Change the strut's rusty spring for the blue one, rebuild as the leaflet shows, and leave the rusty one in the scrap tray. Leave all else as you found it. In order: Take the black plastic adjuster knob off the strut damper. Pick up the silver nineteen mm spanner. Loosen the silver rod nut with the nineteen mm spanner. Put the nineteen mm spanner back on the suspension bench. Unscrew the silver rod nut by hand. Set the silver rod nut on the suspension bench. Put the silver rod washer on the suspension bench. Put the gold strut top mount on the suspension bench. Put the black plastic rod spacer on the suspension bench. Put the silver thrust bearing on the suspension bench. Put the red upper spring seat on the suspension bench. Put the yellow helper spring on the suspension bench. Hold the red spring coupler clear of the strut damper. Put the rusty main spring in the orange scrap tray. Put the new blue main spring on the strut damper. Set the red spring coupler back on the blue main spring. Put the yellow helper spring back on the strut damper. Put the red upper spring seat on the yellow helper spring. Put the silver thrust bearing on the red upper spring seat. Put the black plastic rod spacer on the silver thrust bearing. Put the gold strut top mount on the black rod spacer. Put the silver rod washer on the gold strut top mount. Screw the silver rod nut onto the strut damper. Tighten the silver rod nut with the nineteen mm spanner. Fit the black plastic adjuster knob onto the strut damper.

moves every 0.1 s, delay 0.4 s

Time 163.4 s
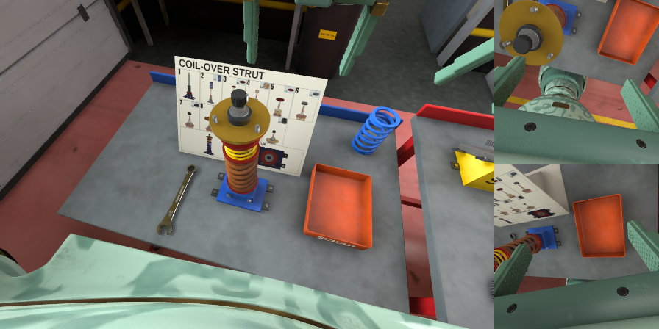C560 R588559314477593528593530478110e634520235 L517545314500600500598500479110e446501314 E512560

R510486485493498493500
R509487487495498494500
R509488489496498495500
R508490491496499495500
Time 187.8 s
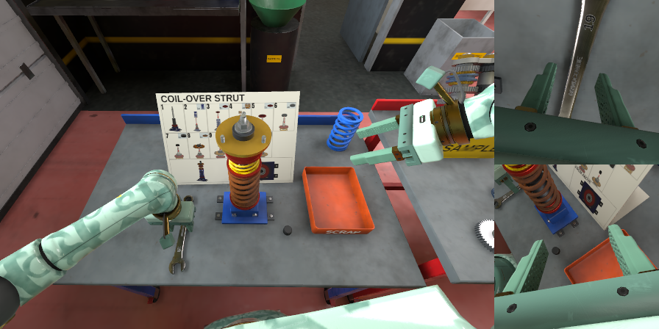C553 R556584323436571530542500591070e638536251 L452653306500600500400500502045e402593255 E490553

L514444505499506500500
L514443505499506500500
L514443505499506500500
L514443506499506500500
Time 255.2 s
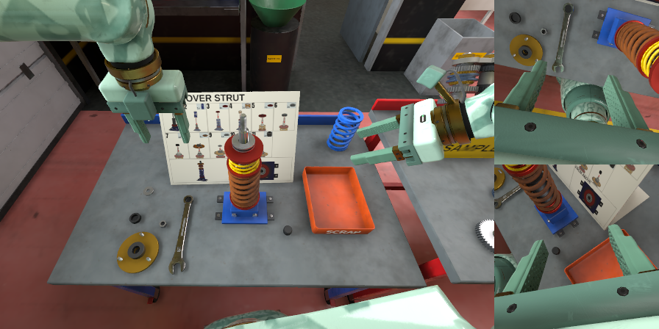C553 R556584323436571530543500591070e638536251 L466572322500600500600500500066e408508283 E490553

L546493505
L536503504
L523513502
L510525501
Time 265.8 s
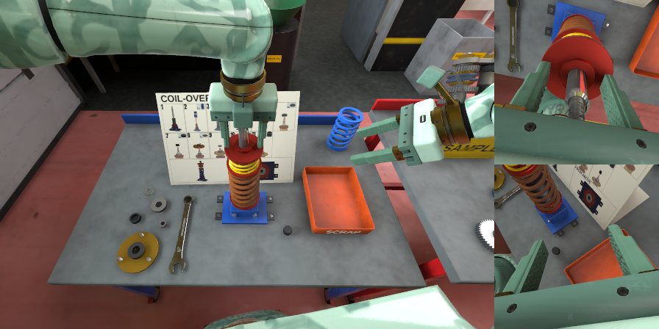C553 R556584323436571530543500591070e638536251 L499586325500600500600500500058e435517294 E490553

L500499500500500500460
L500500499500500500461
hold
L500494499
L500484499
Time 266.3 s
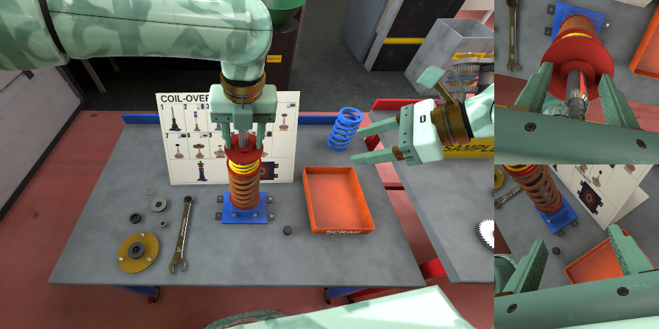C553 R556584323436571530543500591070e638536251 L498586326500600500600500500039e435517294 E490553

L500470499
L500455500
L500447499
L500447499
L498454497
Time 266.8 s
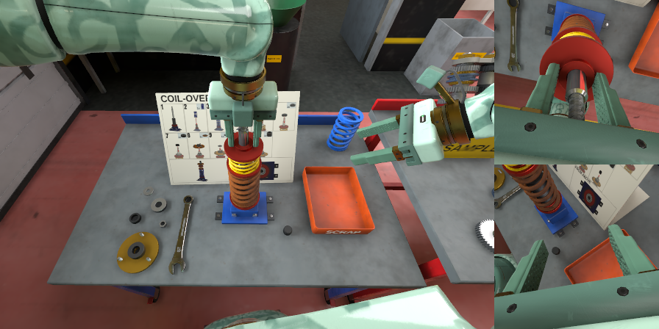C553 R556584323436571530543500591070e638536251 L498583325500600500600500500039e435515293 E490553

L495467492
L490482484
L483495475
L479507470
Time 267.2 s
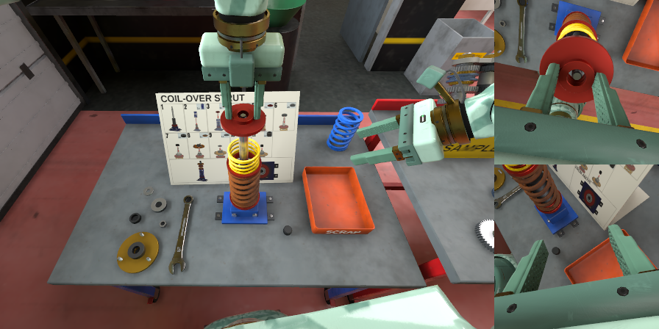C553 R556584323436571530543500591070e638536251 L498560325500600500600500500039e436502289 E490553

L478519469
L481531472
L484542477
L487548482
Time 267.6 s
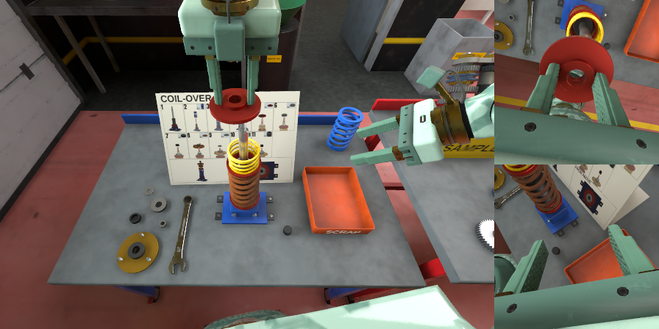C553 R556584323436571530542500591070e637536251 L494554319500600500600500500039e430497286 E490553

L489551485
L491552487e489530509
Re500500500 L492552489e492534510
L493552490
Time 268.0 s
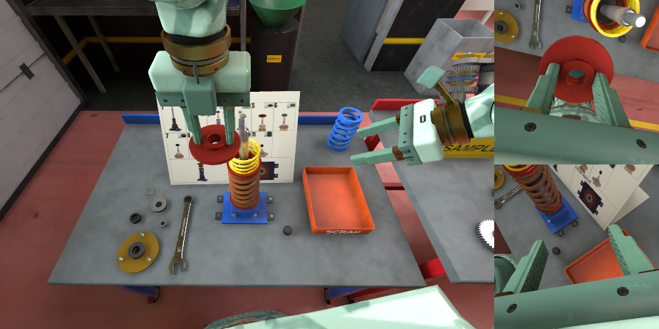C553 R556584323436571530542500591070e638536251 L486566308500600500600500500039e419501285 E490553

L494552491
L495552492
L495553492
L494553492
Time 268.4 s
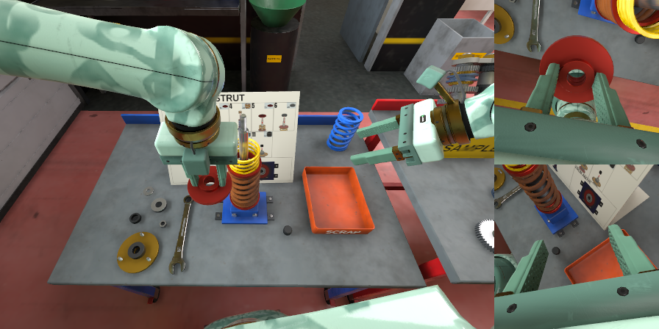C553 R556584323436571530543500591070e638536251 L482589302500600500600500500039e415514289 E490553

L494552492
L495552492
L495552493
L495551494
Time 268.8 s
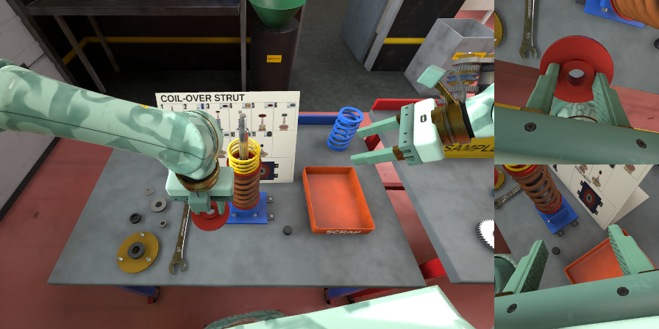C553 R556584323436571530543500591070e638536251 L480612298500600499600500500039e414529292 E490553

L496548496
L498541498
L499531499501500500500
L499521500
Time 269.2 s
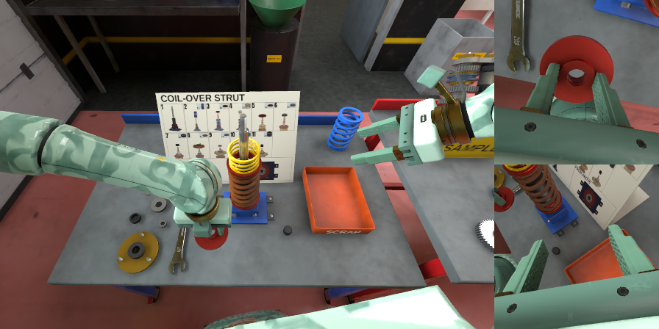C553 R556584323436571530543500591070e638536251 L478634295500600499600500500039e415545291 E490553

L500514500
L500509500
hold
hold
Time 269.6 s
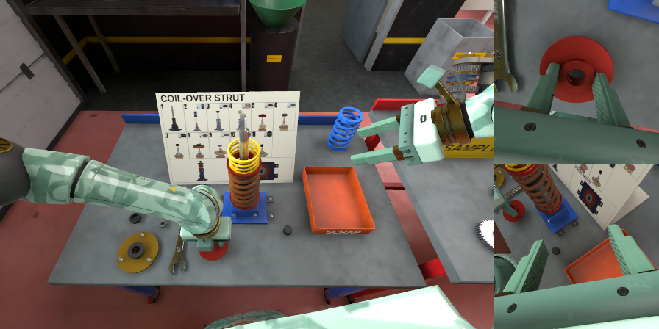C553 R556584323436571530543500591070e638536251 L477652294500600499600500500039e417558289 E490553

hold
L500499500
hold
hold
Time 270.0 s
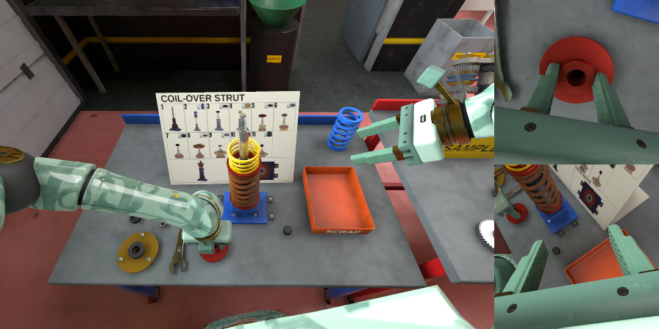C553 R556584323436571530543500591070e638536251 L477656294500600500600500500039e417561289 E490553

hold
L500500500500500500519
hold
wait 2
L500497500
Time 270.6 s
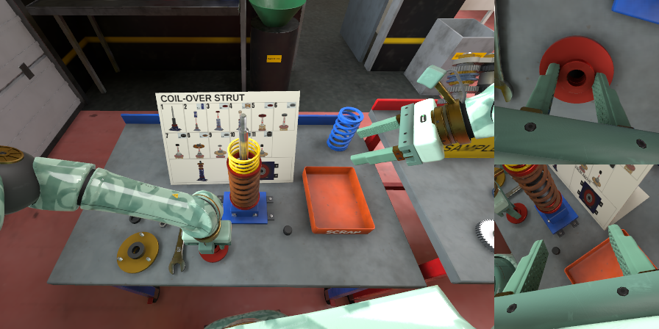C553 R556584323436571530543500591070e638536251 L477656294500600500600500500039e417561289 E490553

L500488500
L500477500501501500539
L502465503503502499500
L503457506506504498500
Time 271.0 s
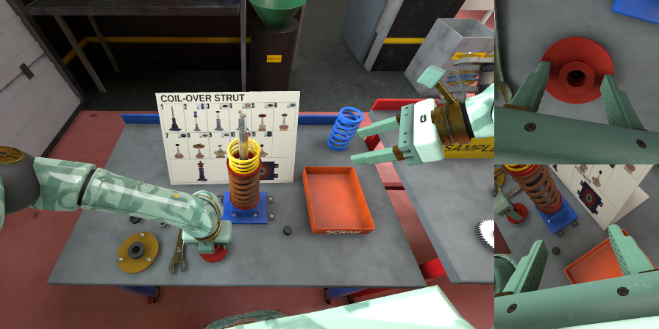C553 R556584323436571530543500591070e638536251 L477656294500600500600500500058e417561289 E490553

L506457510510508497500
L508459513513510496500
L509460514514511496500
L510459514514511496500
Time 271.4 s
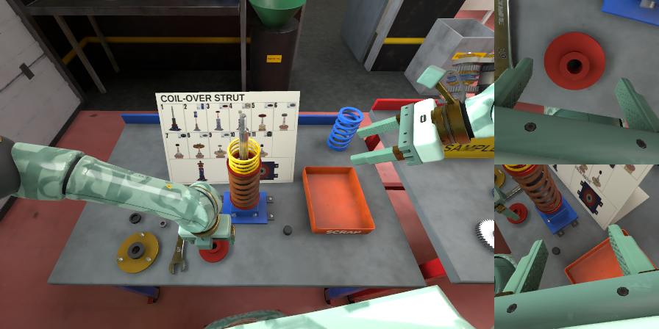C553 R556584323436571530542500591070e638536251 L477645295501600503600499498097e415555290 E490553

L509459514514511496500
L509459514514511496500
L510460514514510496500
L510459514514510495500
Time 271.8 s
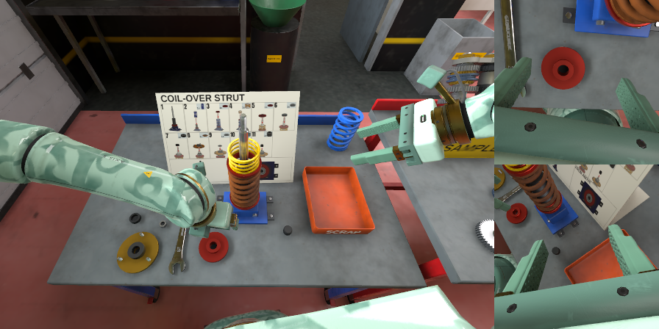C553 R556584323436571530542500591070e638536251 L481625301510597524598495481097e410541290 E490553

L510458514514511495500
L510458514514511496500e491481494
L510459513514511496500e490483493
L510463513514511496500e490489493
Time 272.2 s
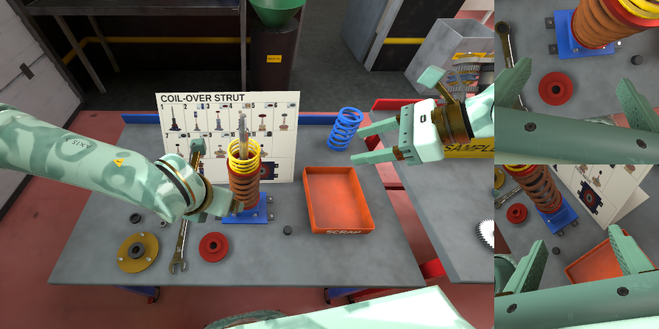C553 R556584323436571530542500591070e638536251 L485610307519590539594494467097e408535289 E490553

L510472513513509496500e491497495
L510484514510507496500e496503498
L512495515506504498500e504506503
L513506517502502499500e508509506
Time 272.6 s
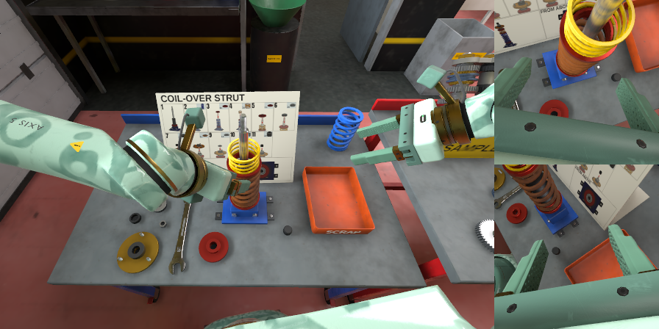C553 R556584323436571530543500591070e638536251 L489592313532579552587497451097e403528286 E490553

L514514519
L512519518
L511520515
L508516512
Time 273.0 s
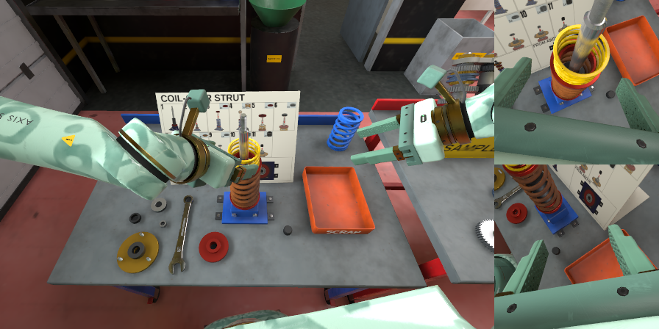C553 R556584323436571530543500591070e638536251 L495588320540571558582500443097e403529287 E490553

L504508506
L501502501
hold
hold
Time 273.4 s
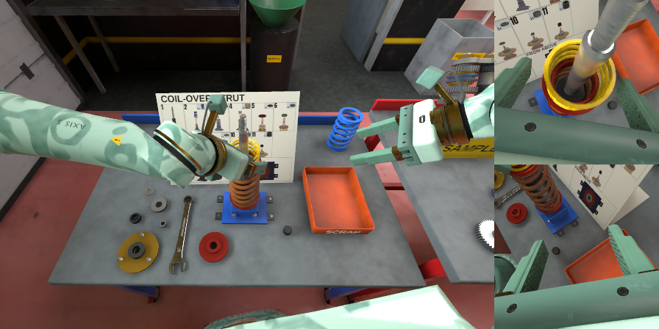C553 R556584323436571530543500591070e638536251 L499595326541571558582500443097e408534289 E490553

hold
L501499499500500500460
L501499499500500500460
L501499499500500500460
L500499500500500500490
L500497500500500500490
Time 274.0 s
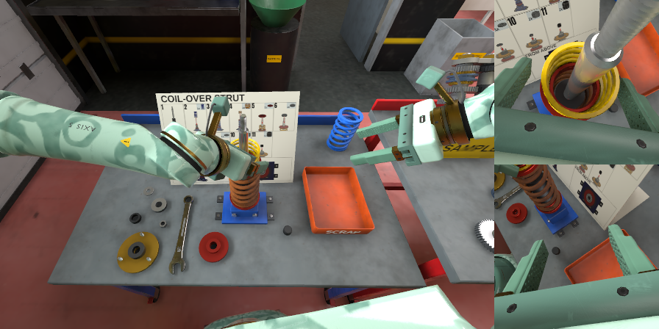C553 R556584323436571530543500591070e638536251 L500596327541571558582500443097e409536290 E490553

L500487499500500500490
L500474499
L500458499e497465496
L500447499e500457494
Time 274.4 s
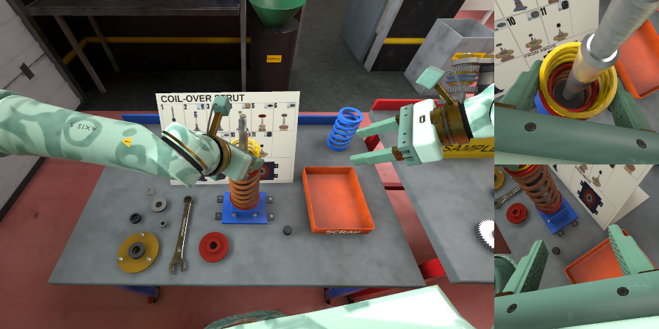C553 R556584323436571530543500591070e638536251 L500596327541571558582500443070e409536290 E490553

L500442499e499453490
L500442499e499457487
L500445499
L500453496
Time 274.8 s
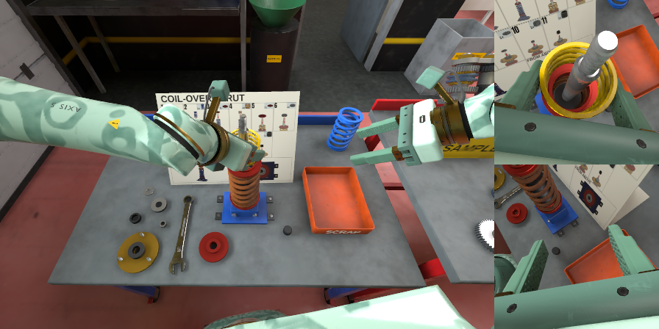C553 R556584323436571530543500591070e638536251 L500586327541571558582500443070e409528289 E490553

L502470487500502500500
L503486477500504500500
L504500468500506500500
L504511463500507500500
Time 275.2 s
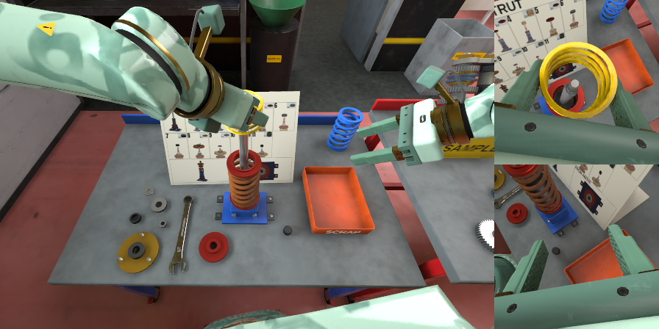C553 R556584323436571530542500591070e638536251 L500562327541571558582500443070e408510284 E490553

L504527465500507500500
L504541469500507500500
L504550475500510500500
L504554479500514500500
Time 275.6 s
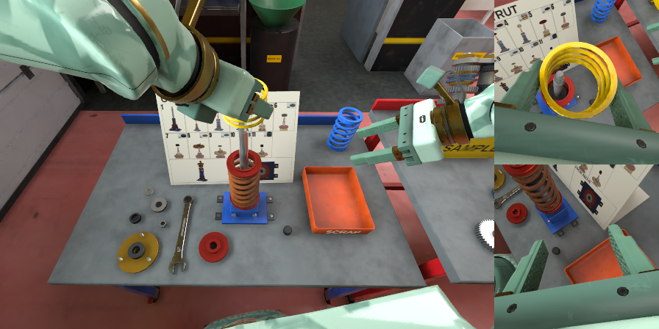C553 R556584323436571530542500591070e638536251 L501555316544571555578500437070e406504281 E490553

L504555483500515500500
L503556485500514500500
L503556487500512500500e496548501
L503557488500511500500e497545499
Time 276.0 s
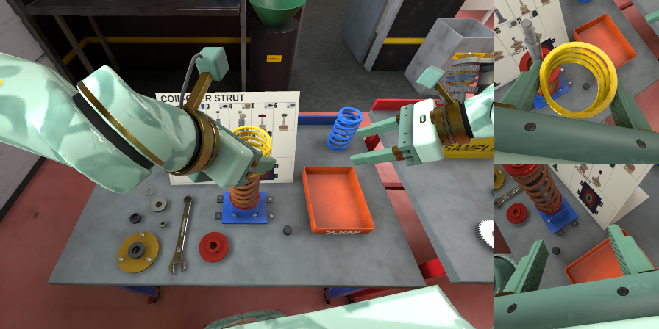C553 R556584323436571530543500591070e637536251 L503573304551571549569500428070e405519286 E490553

L502556490500511500500
L502556491500511500500
L502557490500510501500
L502557490500510501500e505533494
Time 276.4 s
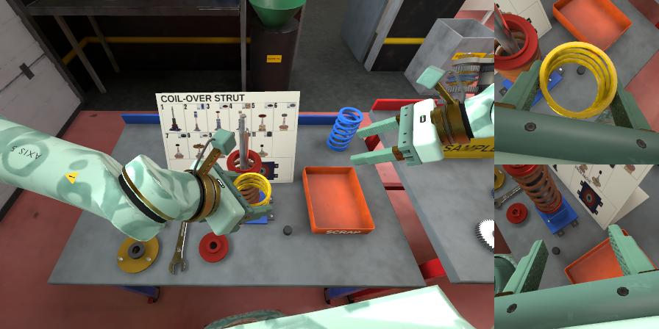C553 R556584323436571530543500591070e638536251 L504594299559571539555500417070e403536287 E490553

L501556491500510500500e507529494
L501555492500510500500
L501554493500508500500
L500549495500506500500
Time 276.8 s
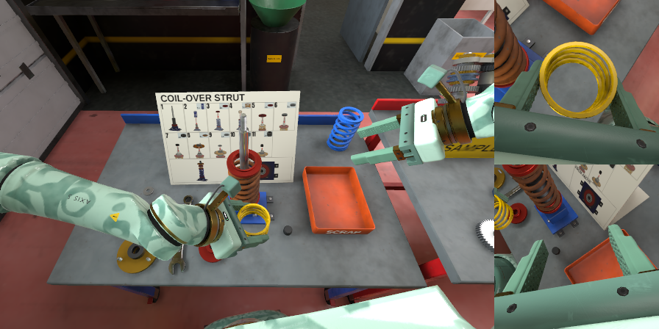C553 R556583323436571530543500590070e638536251 L506618294564571530542500409070e404554285 E490553

L499539498
L499529500
L499520501
L500513501
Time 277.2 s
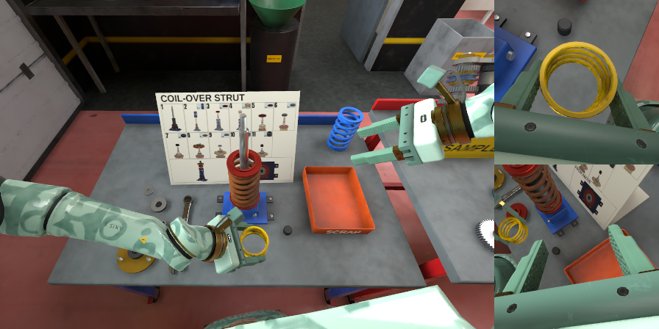C553 R556584323436571530543500591070e638536251 L507644290568570519527500404070e408570281 E490553

L500506501
L499504500
hold
hold
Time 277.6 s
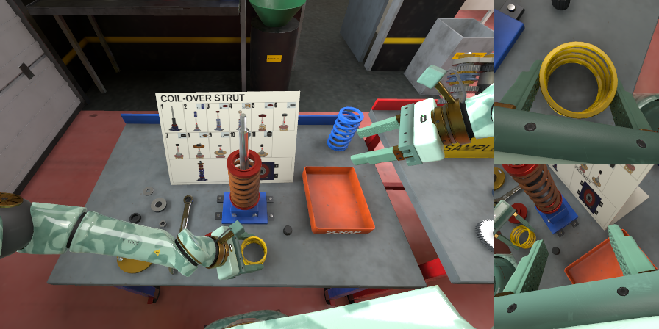C553 R556584323436571530543500591070e638536251 L507656290569570518526500403070e410576278 E490553

L500499500500500500500
hold
hold
hold
hold
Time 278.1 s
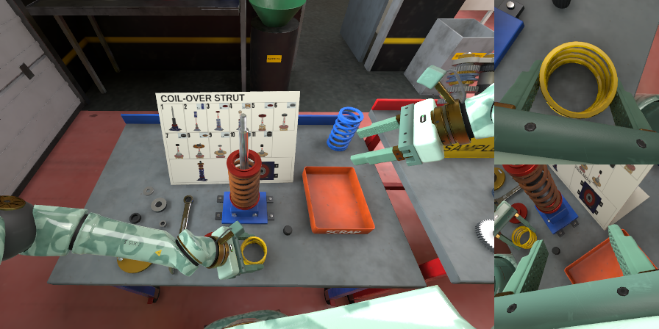C553 R556584323436571530543500591070e638536251 L507656290569570518526499403070e410576278 E490553

L500500500500500500527
hold
hold
hold
L498497499
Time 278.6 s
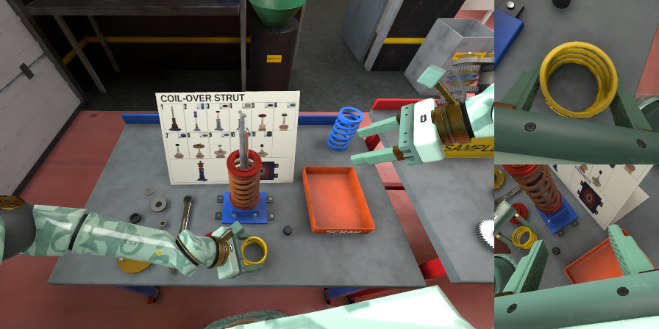C553 R556584323436571530543500591070e638536251 L507656290569570518526499403070e410576278 E490553

L493489498501500501500
L488478498501500501507
L484464498500500501500
L482454501500497500500
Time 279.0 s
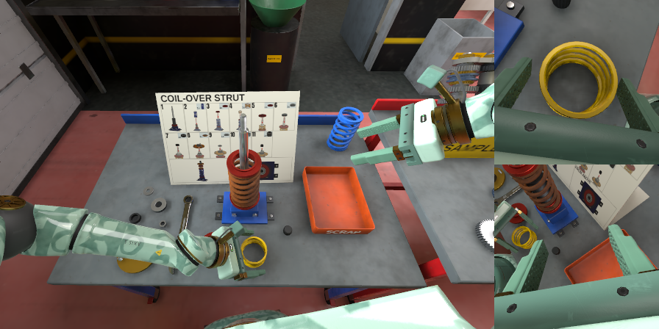C553 R556584323436571530543500591070e638536251 L507656290569570518526499403097e410576278 E490553

L483450510500491500500
L485449518500485500500e481471499
L487448523500482500500e486473500
L489448525500481499500e489474500
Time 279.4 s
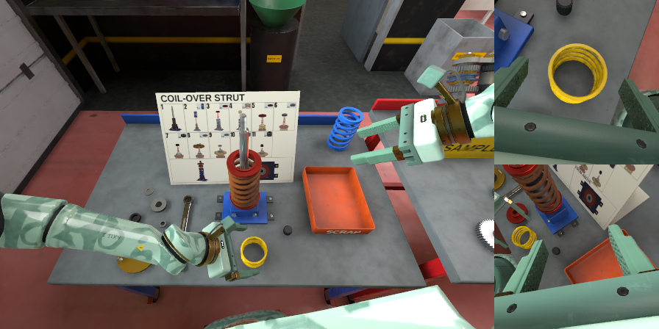C553 R556584323436571530542500591070e638536251 L502644289568571519526501404104e404569279 E490553

L491449525500481499500
L492448525500480500500
L494448525500481500500
L496449524500482500500e508466511
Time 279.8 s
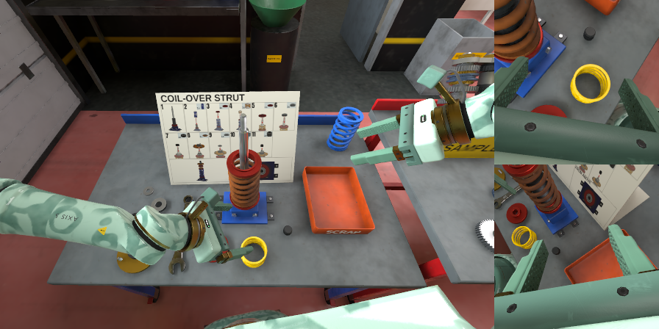C553 R556584323436571530542500591070e638536251 L495623297562571533547501412104e395557278 E490553

L499456523500482499500e514467513
L502467523500484499500e516476512
L506484523500490500500
L509500522500495500500
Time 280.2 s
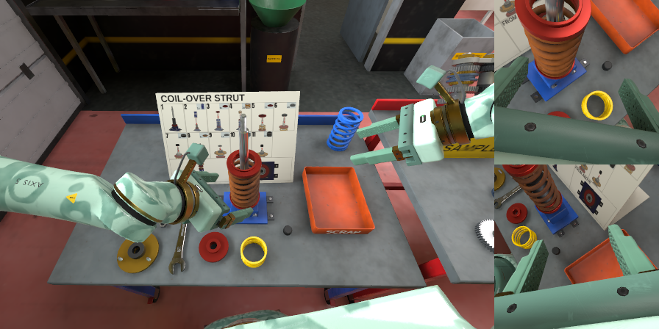C553 R556584323436571530543500591070e638536251 L492599309549571551571500430104e395542281 E490553

L512513521
L513519520
L512520517
L509516512
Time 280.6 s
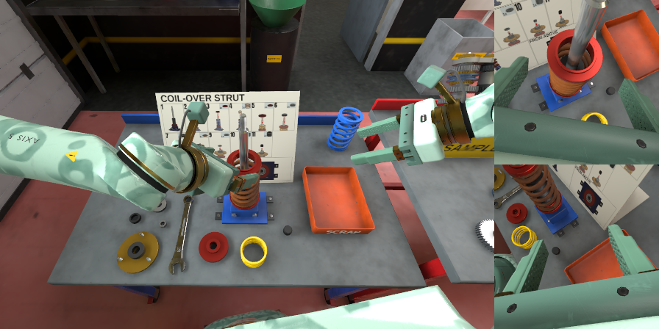C553 R556584323436571530543500590070e638536251 L494591319541571558582500442104e401536286 E490553

L505509506
hold
hold
hold
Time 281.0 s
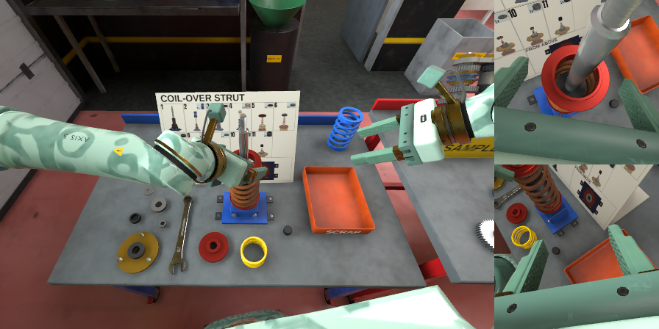C553 R556584323436571530543500590070e638536251 L498598325540571558582500443104e406541288 E490553

hold
L500499500
L500498500500500500460
L500498500500500500460
L500499499500500500460
L500500500501500501490
R498500499500500500540 L500498500500500500490
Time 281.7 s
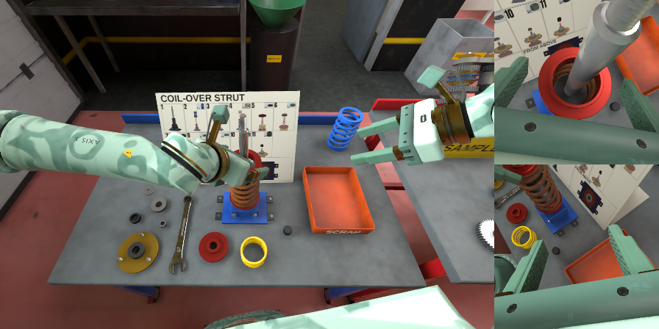C553 R556584323436571530543500591070e638536251 L499599327541571558582500443104e408543289 E490553

R488502499 L500489499500500500490
R475506498 L500477499
R461509498 L499463500e499469500
R450511497 L499453500e498459498
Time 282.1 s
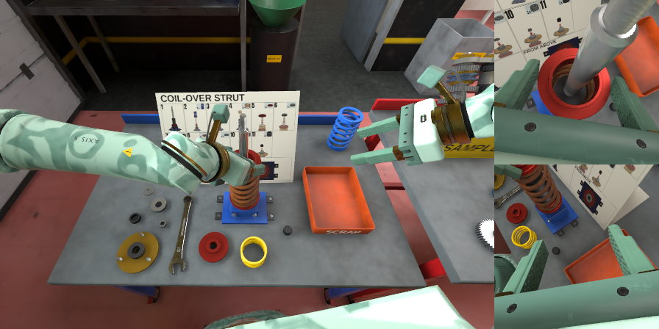C553 R556584323436571530543500590071e638536251 L499599327540571558582500443081e408542289 E490553

R445513497 L500448499
R444513496 L501447499
R444513497 L501447499
R445513497 L500448499
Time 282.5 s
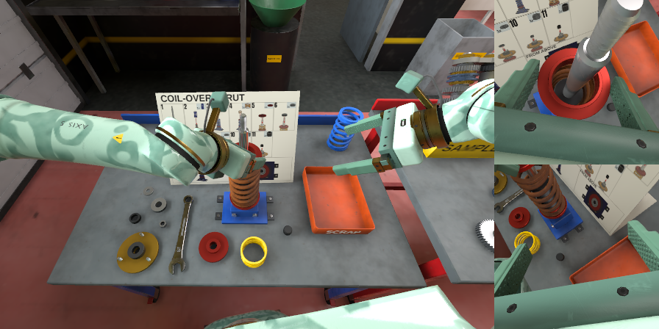C553 R547586322436571530542500591110e636537258 L499590326540571558582500443081e407536289 E490553

R452515500 L497456500
R461516502 L492466500
R472517505e474513523 L481480500
R480515505 L469491499
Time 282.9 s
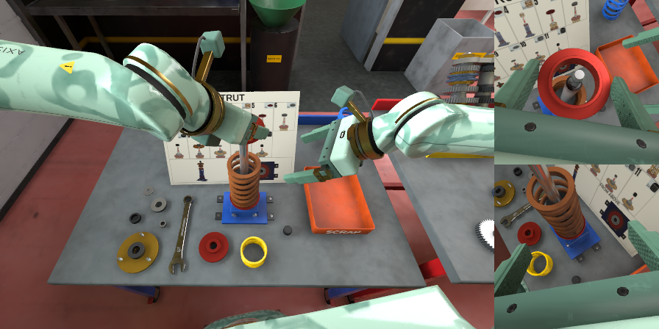C553 R523592321436571530542500591110e626543281 L499568326540571558582500443081e407519286 E490553

R489509504 L457498500
R496503501 L450502500
L448503500
L448503499
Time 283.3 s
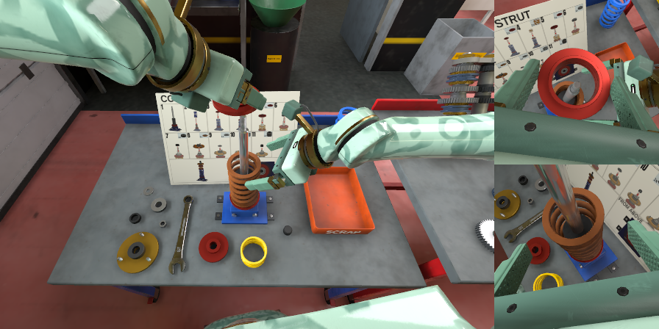C553 R505600322436571530542501591110e611551297 L494554326540571558582500443081e399511279 E490553

L448503499
L450503500
L460502500
L472501500
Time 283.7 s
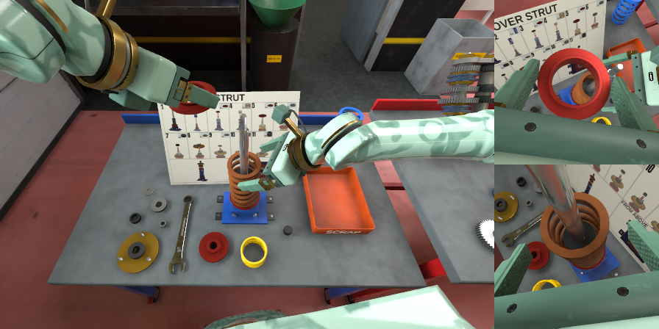C553 R503601323436571530542500591110e610552297 L473554326541570558582500442081e382517266 E490553

L486500500
hold
hold
hold
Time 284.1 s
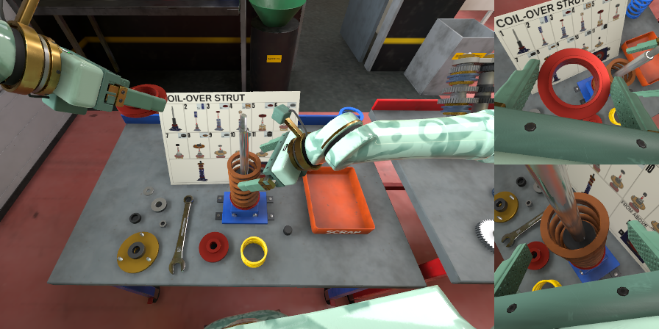C553 R503601323436571530542500591110e610552297 L454556326541570558582500442081e372523253 E490553

hold
R496504502
R491509504
R487512505
R486513505
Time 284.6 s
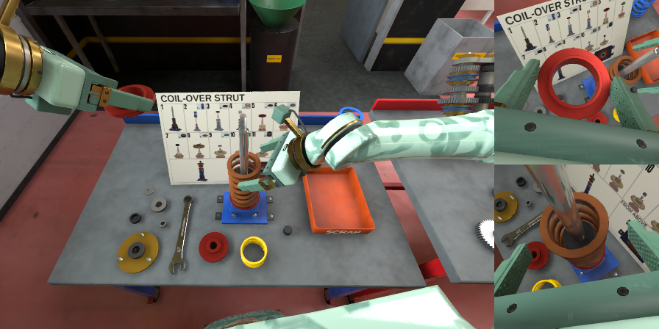C553 R503601323436571530542500591110e610552297 L452556326540571558582500443081e372523252 E490553

R488511505
R490509504
R494505502
hold
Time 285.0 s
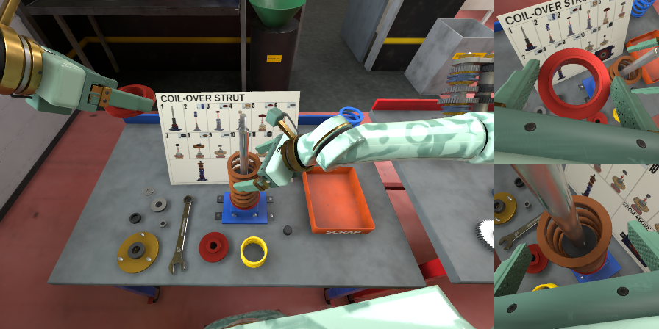C553 R500605324436571530542500591110e606555299 L452556326540571558582500443081e372523252 E490553

hold
R501499500500500500460
R500500500500500500460
R500500500500500500460
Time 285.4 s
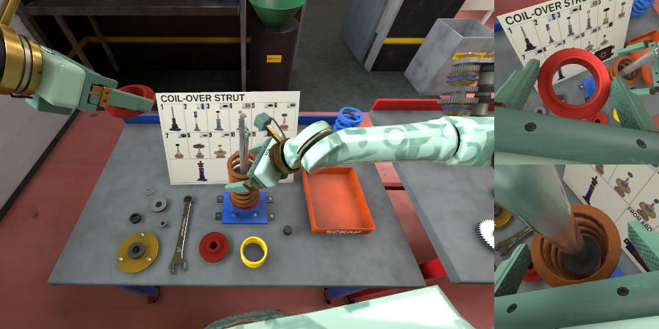C553 R496609326436571530542500591110e602558301 L452556326540571558582500443081e372523252 E490553

R500500499500500500460
R500498499500500500490
R500490499500500500490
R500479500500500500490
